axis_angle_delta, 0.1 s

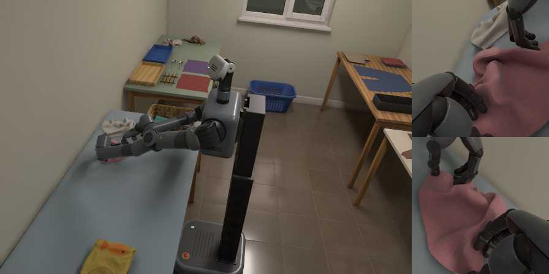R 593 -185 818, 0 -1 -100, 100 8 0, 30, tips 17 23 124, 26 70 125, 6 70 125, -15 70 121. L 696 -39 822, 2 -3 -100, -58 81 -4, 30, tips 17 -23 123, 26 -70 124, 6 -70 124, -15 -70 121. Base. Camera -18 1423 2098, 7 -82 -57, -98 -15 9

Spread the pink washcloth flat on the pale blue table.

right position: -0.1 0.0 -0.4; rotation: -0.09 0.99 0.07 0.6; gripper: 2.2; thumb: 0.0 0.5 0.0; index: 0.0 -0.4 0.0; middle: 0.0 -0.4 0.0; ring: 0.0 -0.4 0.0
left position: -0.1 0.2 -0.3; rotation: 0.55 0.83 0.06 0.4; gripper: 2.2; thumb: 0.0 -0.4 0.0; index: 0.0 0.4 0.0; middle: 0.0 0.4 0.0; ring: 0.0 0.4 0.0
base: 0.0 0.0 0.0
